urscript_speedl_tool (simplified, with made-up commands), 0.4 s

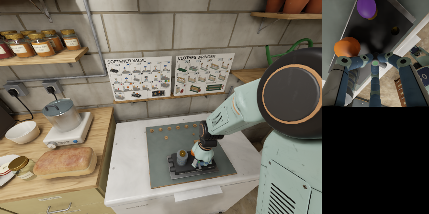R 191 621 322, 0 100 1, 22 1 -98, 10, tips 0 -13 144, 11 7 145, -12 6 144. Base. Camera 704, 0 63 78, 100 0 0

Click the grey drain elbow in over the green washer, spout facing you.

speedl(in_tool([-0.001, 0.000, -0.053, 0.00, 0.00, 0.00]), a=5)
rq_move(225)
set_thumb([0.000, 0.000, 0.000])
set_index([0.000, 0.000, 0.000])
set_middle([0.000, 0.000, 0.000])
set_base([0.000, 0.000, 0.000])
